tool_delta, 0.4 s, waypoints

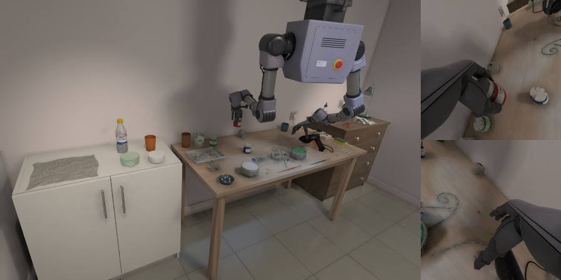R 742 613 1679, 0 100 0, -68 0 73, 96, tips 15 -12 123, 26 105 124, 5 106 125, -16 106 122, -40 102 103. L 233 512 1588, 0 100 0, -34 0 -94, 46, tips 16 -16 124, 23 -77 126, 5 -79 126, -13 -70 122, -33 -71 109. Base. Camera 730, 3 38 92, 100 -7 0

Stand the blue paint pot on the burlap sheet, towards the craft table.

R501501500500500500500 L499501500500500500486t503471493i499517497m500512497r500502499l500500500 B490551528
